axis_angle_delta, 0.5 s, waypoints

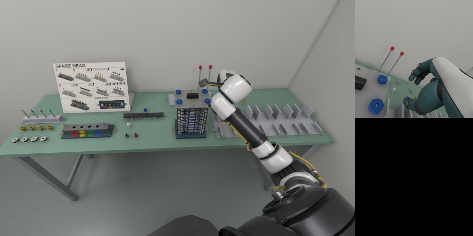R 505 -490 297, 39 -23 -89, 70 -56 45, 34, tips 15 22 124, 24 71 126, 6 72 125, -10 40 66, -21 39 59. Base. Head -28 45. Camera 66 -44 713, 62 -33 -71, -47 -88 0

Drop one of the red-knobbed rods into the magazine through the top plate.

position: 0.2 -0.5 0.3; rotation: 0.67 0.68 -0.28 0.6; gripper: 3.4; thumb: 0.0 0.0 0.0; index: 0.0 0.1 0.0; middle: 0.0 0.1 0.0; ring: 0.0 0.0 0.0; little: 0.0 0.0 -0.1
